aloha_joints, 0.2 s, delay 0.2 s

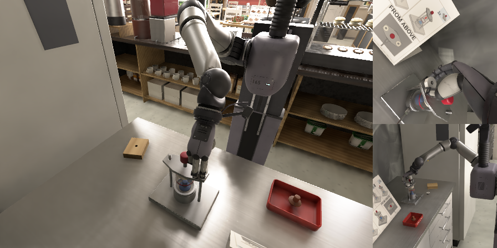R joints 126 20 45 86 96 40 -123, 608 -37 159, 0 0 -100, 99 13 0, 21, tips 11 22 104, 20 56 105, 5 56 105, -8 36 46. Torso joints 781. Base. Camera 888 68 510, -71 -38 -59, -48 87 2
[2.198, 0.350, 0.778, 1.508, 1.670, 0.706, -2.139, 0.26, 0.011, 0.022, 0.104, 0.020, 0.056, 0.105, 0.005, 0.056, 0.105, -0.008, 0.036, 0.046, 0.781, 0.000, 0.000, 0.000]

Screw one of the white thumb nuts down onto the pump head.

[2.231, 0.268, 0.731, 1.503, 1.637, 0.785, -1.870, 0.07, 0.015, 0.033, 0.102, 0.019, 0.049, 0.103, 0.005, 0.050, 0.103, -0.008, 0.036, 0.046, 0.781, 0.000, 0.000, 0.000]
